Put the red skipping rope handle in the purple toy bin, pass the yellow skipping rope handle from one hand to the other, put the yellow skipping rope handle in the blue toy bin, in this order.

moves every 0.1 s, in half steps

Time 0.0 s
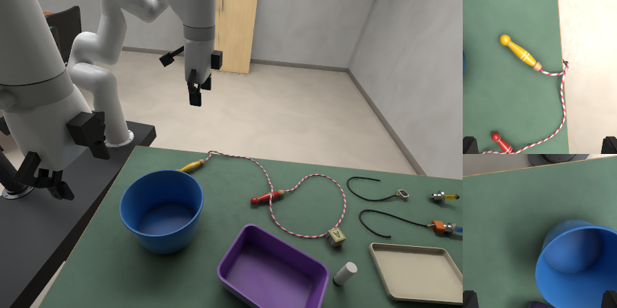C542 R440580318500600500520500598089e346526270 L483583400500600500520500598089e414538479

L500500500500500500460
L511508492500496500460
L527520480499492502460
L545536466498486504461
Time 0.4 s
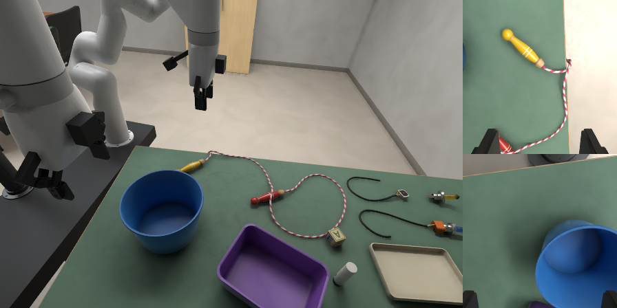C542 R440580318500600500520500598089e346526270 L486586398499600500516500599052e416537477

L558548456496480503500
L568556450496476503500e549506448
L572558445495476502500e561518451
L572558445495476502500
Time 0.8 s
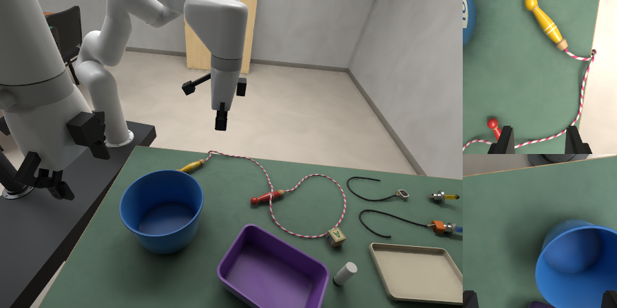C542 R440580318500600500520500598089e346526270 L500597388496600497500503600041e426538466

L571560447496476500500
L570560445496476500500
L569560446496476500500
L569562446496476500500
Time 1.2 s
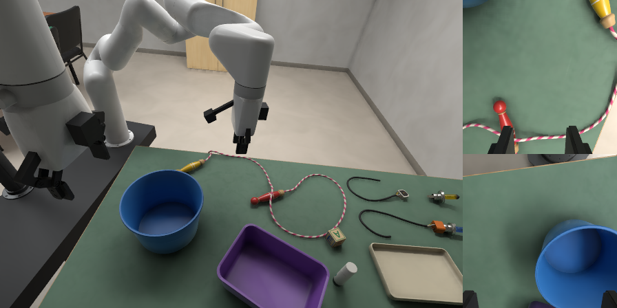C542 R440580318500600500520500598089e346526270 L514609377495600494483505598041e439547456

L570564445494476499500
L568564448494478499500
L566564449496478500500
L556558456496482500500
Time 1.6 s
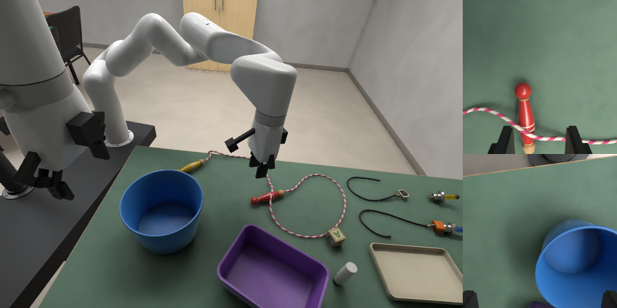C542 R440580318500600500520500598089e346526270 L528622366495599490467508594041e450559445

L541548464496486498500
L526532481
L510516489498496499500
hold
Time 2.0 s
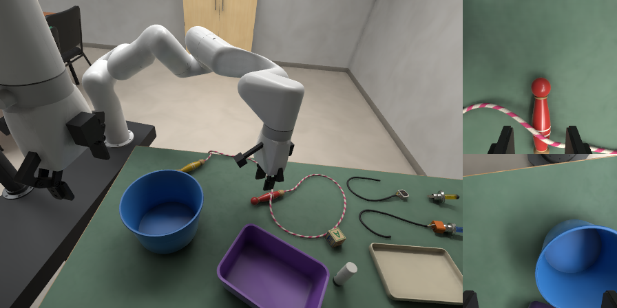C542 R440580318500600500520500598089e346526270 L532627362496599488463509592041e453566439

hold
L500500500
L500504500
L499526497501500498500
L496554494
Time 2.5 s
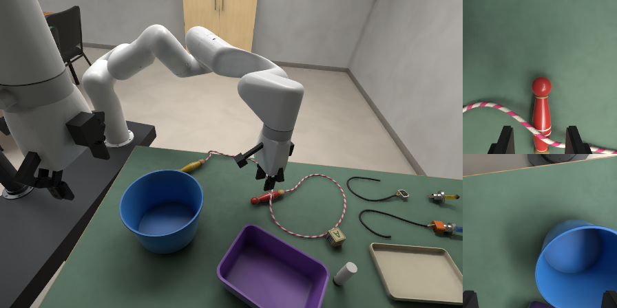C542 R440580318500600500520500598089e346526270 L532629362497599488462510592041e454566440

L495576491
L498574495e508518502
L498558495
L496540494
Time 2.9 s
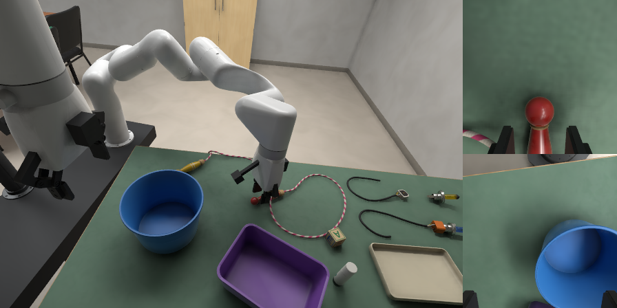C542 R440580318500600500520500598089e346526270 L531643361497599489463509592041e455570440

L499520497
hold
hold
L500500500500500500460
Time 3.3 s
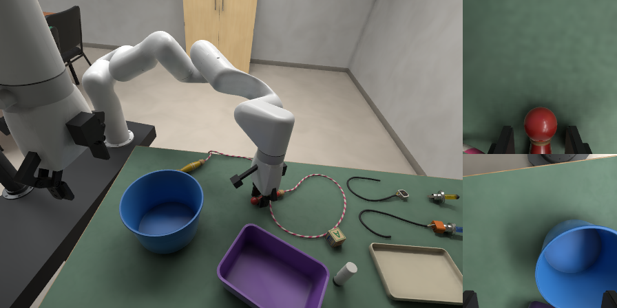C542 R440580318500600500520500598089e346526270 L531646360497599488463510592041e456571440

hold
hold
hold
hold
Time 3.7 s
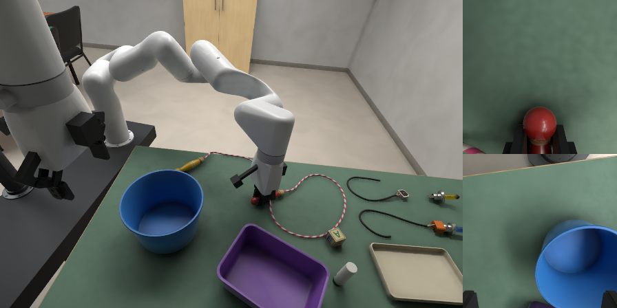C542 R440580318500600500520500598089e346526270 L531646361497599488463510592021e456571440

hold
hold
hold
hold
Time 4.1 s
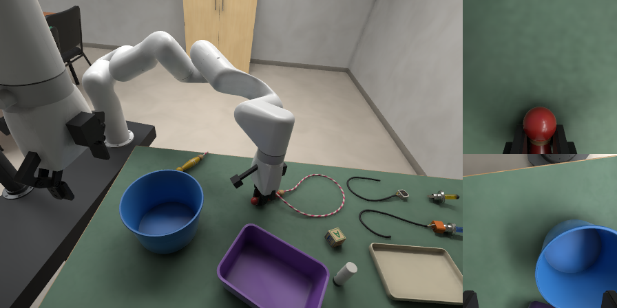C542 R440580318500600500520500598089e346526270 L531646360497599488463510592021e456571440

hold
hold
hold
hold
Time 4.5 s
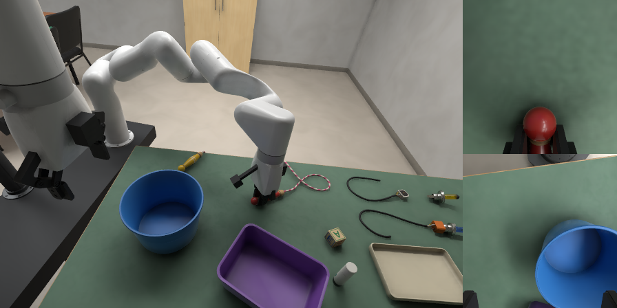C542 R440580318500600500520500598089e346526270 L531646360497599488463510592021e456571440

hold
hold
hold
hold
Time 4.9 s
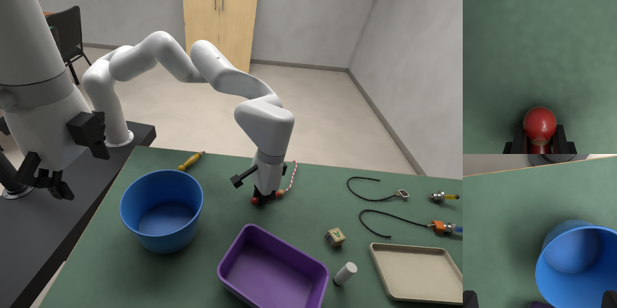C542 R440580318500600500520500598089e346526270 L531646361497599488463510592021e456571440

hold
hold
hold
hold
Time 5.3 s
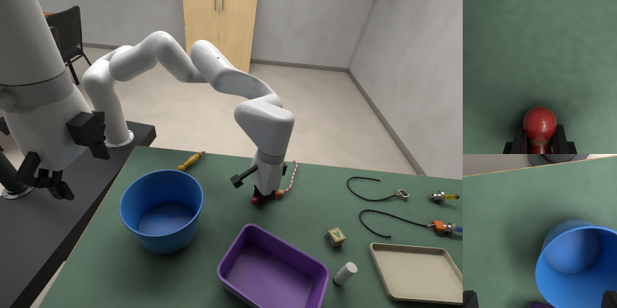C542 R440580318500600500520500598089e346526270 L531646361497599488463510592021e456571440

hold
hold
hold
hold
